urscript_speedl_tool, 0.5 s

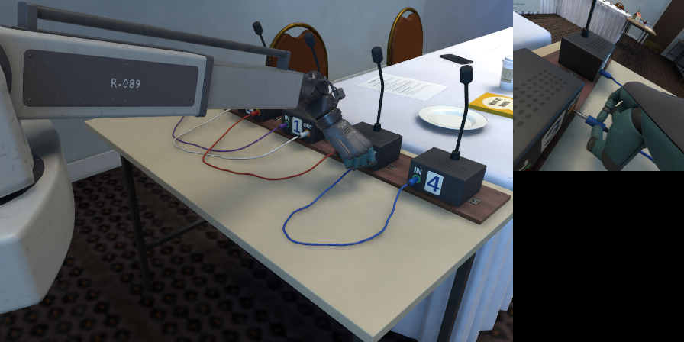R 244 518 936, 18 97 17, 68 0 -74, 0, tips 18 37 105, 20 57 104, 7 33 70, -8 28 65, -17 31 56. Base. Camera 549, 0 49 87, 100 1 0

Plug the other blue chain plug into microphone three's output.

speedl(in_tool([0.015, 0.001, 0.003, 0.00, 0.00, 0.00]), a=5)
rq_move(254)
set_thumb([0.000, 0.000, 0.000])
set_index([0.000, 0.000, 0.000])
set_middle([0.000, 0.000, 0.000])
set_ring([0.000, 0.000, 0.000])
set_little([0.000, 0.000, 0.000])
set_base([0.000, 0.000, 0.000])
